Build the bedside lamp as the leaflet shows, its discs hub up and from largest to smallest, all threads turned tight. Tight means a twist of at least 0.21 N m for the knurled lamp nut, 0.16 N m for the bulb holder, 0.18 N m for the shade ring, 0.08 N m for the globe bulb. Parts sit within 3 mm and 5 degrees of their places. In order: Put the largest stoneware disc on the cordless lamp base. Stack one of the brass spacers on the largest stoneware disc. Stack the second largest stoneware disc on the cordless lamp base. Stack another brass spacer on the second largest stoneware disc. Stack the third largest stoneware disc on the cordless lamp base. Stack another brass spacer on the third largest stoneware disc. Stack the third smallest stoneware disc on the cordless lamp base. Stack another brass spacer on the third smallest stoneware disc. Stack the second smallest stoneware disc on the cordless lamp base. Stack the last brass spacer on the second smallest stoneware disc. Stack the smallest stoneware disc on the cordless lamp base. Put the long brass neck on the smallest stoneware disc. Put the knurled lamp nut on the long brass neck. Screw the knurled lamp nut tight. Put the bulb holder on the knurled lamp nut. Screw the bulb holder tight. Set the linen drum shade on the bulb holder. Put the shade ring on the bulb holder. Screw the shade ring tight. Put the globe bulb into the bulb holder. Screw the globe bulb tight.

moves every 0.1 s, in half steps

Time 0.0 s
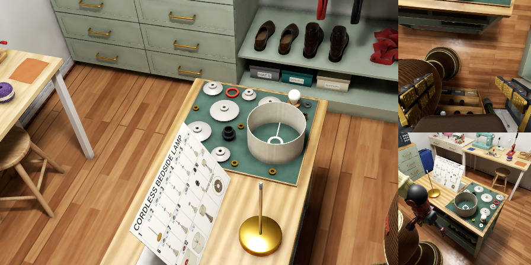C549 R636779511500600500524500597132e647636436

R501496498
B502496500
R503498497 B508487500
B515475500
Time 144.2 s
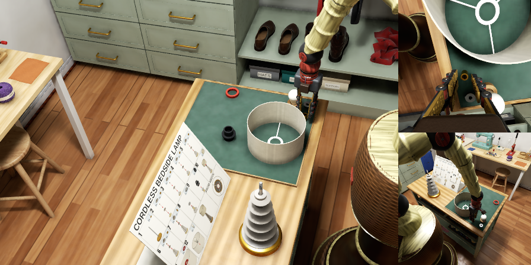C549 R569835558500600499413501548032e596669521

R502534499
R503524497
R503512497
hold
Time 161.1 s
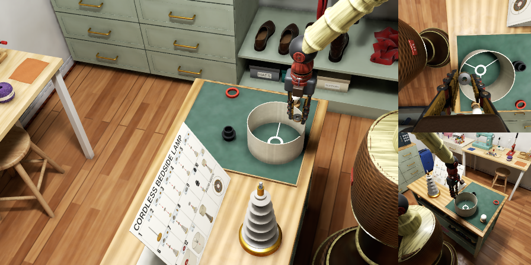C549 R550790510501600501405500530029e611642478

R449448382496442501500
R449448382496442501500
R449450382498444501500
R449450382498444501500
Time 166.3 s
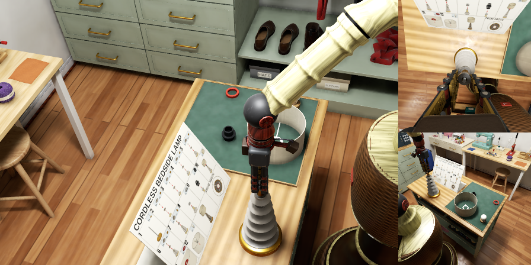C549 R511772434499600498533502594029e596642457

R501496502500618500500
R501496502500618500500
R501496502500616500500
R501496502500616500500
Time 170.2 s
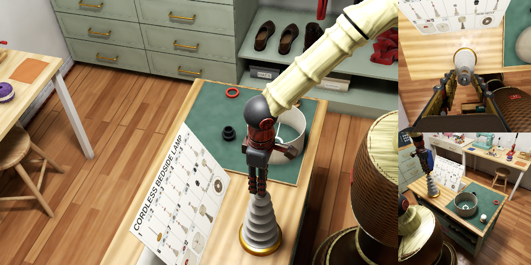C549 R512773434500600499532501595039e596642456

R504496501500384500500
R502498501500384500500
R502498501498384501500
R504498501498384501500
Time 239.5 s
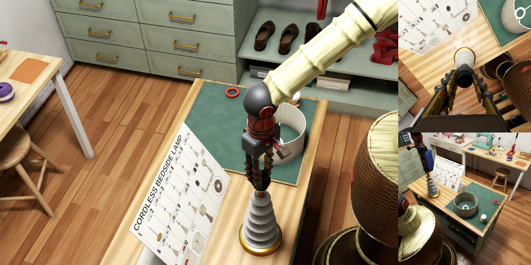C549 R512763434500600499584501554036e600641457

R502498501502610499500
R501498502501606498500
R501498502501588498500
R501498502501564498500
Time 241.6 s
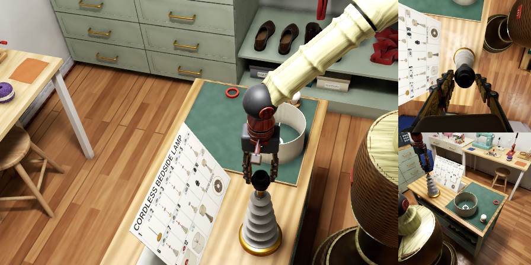C549 R511763434500600500598500480050e600641457

R503466503
R508446510
R515436523
R526460549
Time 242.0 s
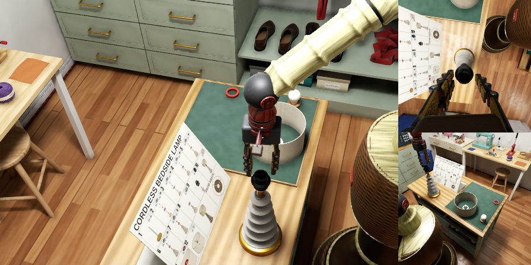C549 R512754436500600500598500480050e605638459

R542500576500500500478
R551536595
R555550602500498500500
R556556605
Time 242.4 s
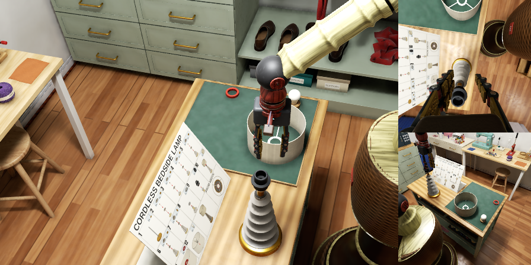C549 R522759453500600499598500480050e613637464

R558558607502498499500
R558558607
R558558607502498501500
R556558606502498501500
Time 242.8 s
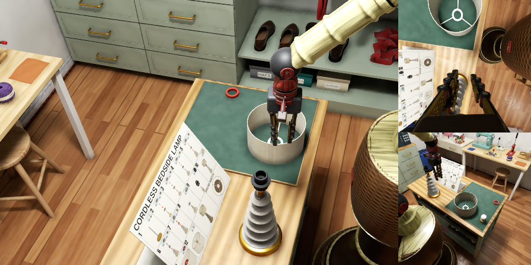C549 R533771475500600499598500481028e617637468

R558558607
R558558607502498499500
R556556606
R558558607504498501500
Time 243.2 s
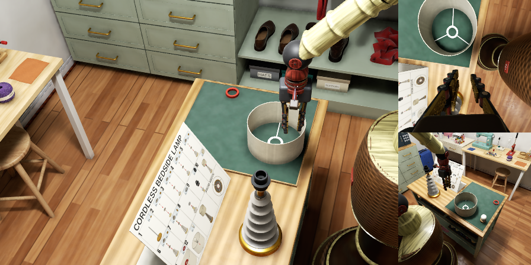C549 R545784497500600498598499483028e615640473

R557558609504498501500
R558558607
R554556606502498499500
R548558590
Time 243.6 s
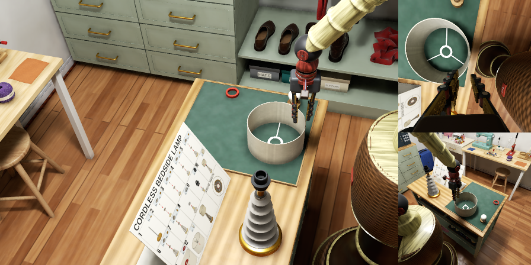C549 R557796518500600498599500484028e610644483

R535558570504498501500
R522550539
R510536515
R504518501
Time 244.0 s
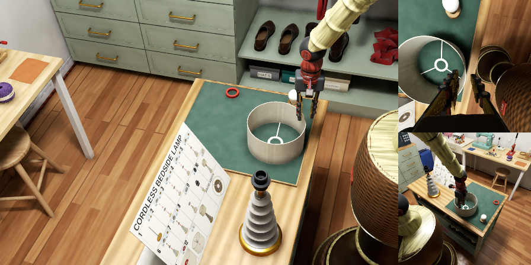C549 R562807528500600499599500485028e605649492

hold
hold
hold
hold
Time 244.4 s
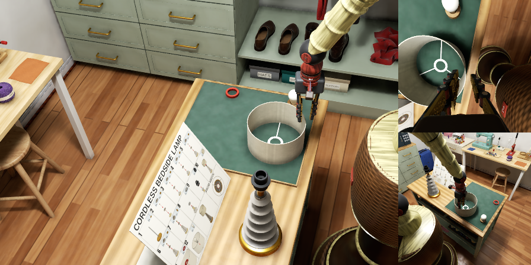C549 R562807528500600500599500485028e605649492

hold
R500498500
R501498498
R501498498
hold
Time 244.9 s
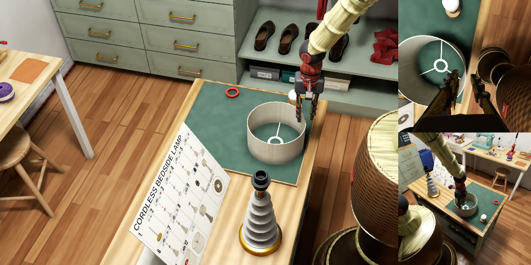C549 R562807528500600500599500485028e605649492

hold
R504510499
R504524499
R504536499
R502538501
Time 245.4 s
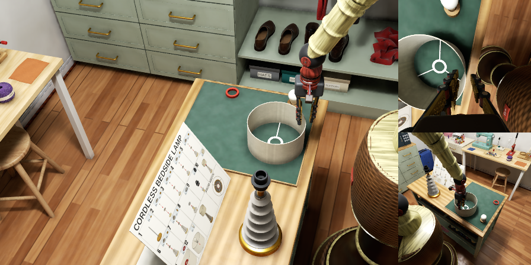C549 R562812528500600500599500485028e602652495

R502538501
R502536499
R502530499
R502522499
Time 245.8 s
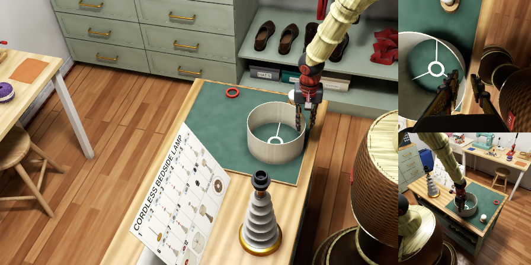C549 R562820528500600499599500485028e597656499

R502510501
hold
hold
R502496499500500500472
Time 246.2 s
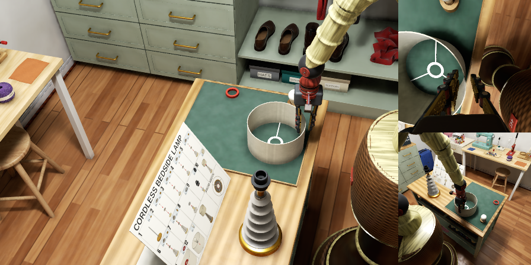C549 R562822528500600500599500485028e596657500

hold
hold
R501498498
hold
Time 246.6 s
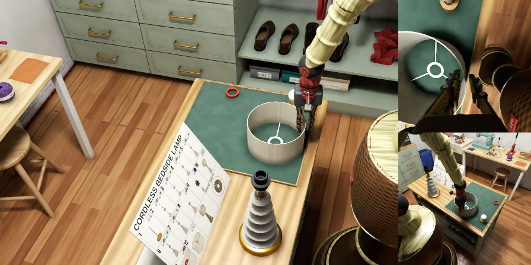C549 R562822528500600500599500485017e596657500

hold
hold
hold
hold
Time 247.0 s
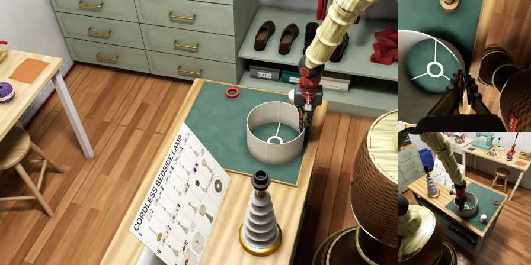C549 R562822528500600500599500485005e596657500

hold
hold
R502496499
hold
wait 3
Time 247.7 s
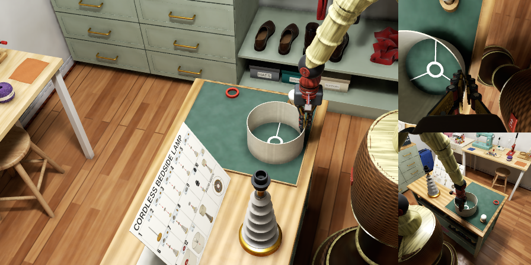C549 R562822528500600500599500485004e596657500

R502480499
R502456499
R501418498
R501388498
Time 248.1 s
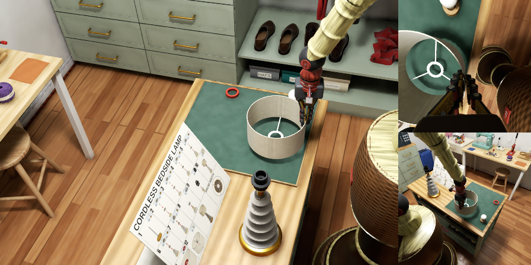C549 R562811528500600500599500485004e601652495

R501368498500502500500
R502362494
R498362485
R493364473
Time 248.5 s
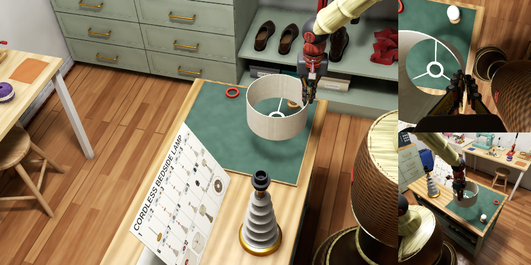C549 R562783526500600500599500484004e617640481

R489368458498502499500
R487376441
R483386425498502499500
R479396411
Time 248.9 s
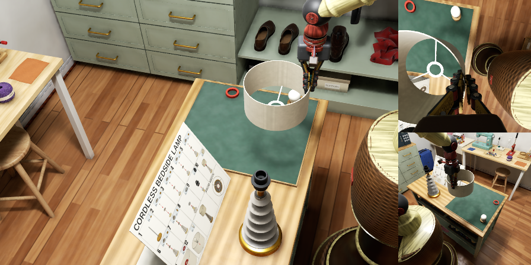C549 R558759513501600501598500482004e633634468

R475408400498502499500
R474418391498502501500
R472422389498502501500
R473424387496502501500
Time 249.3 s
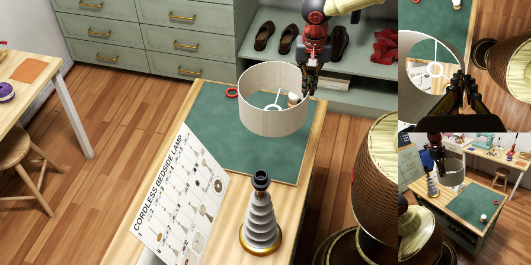C549 R552743491501600502598500481004e644633463

R473432385496502501500
R472442381496502501500
R470454376498502501500
R469464371
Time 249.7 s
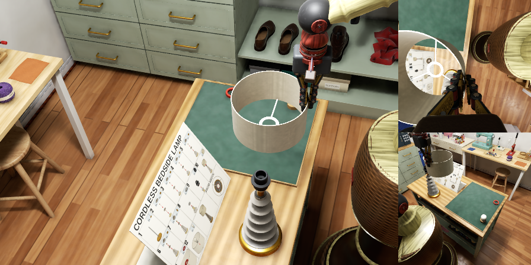C549 R546732466501600502598500479004e647632466

R469476369496502501500
R469488371496502501500
R473498385
R479504403
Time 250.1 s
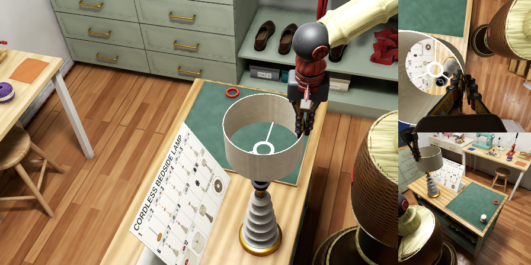C549 R539731441501600501598500479004e638631467

R485504432
R493502459
R498498483498502501500
hold
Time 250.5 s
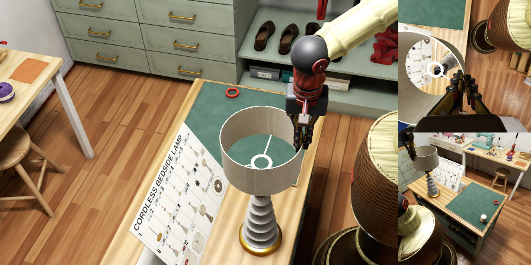C549 R537731433501600500598500478004e633632465

hold
R502498501
R501498498
R498500485
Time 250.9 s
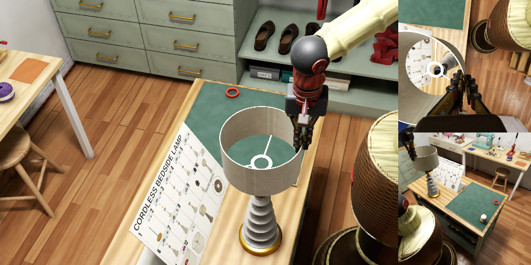C549 R537732433501600500597499478004e632632465

R497504474498500501500
R498514477
R499520487
R501522496
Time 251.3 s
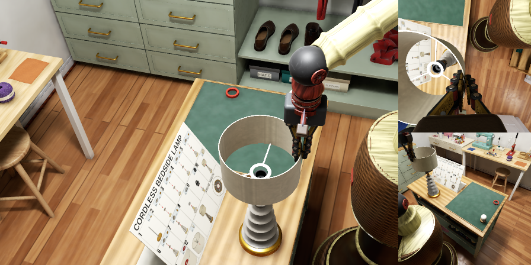C549 R536735428500600499597499478004e630632464

R502522501
R503524503
R504528501
R501532502
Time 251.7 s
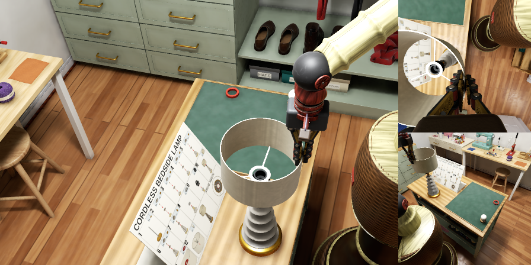C549 R537739428498600499597502477004e629632464

R497534503
R495530503
R491518504500500494516
R499498504500500500500
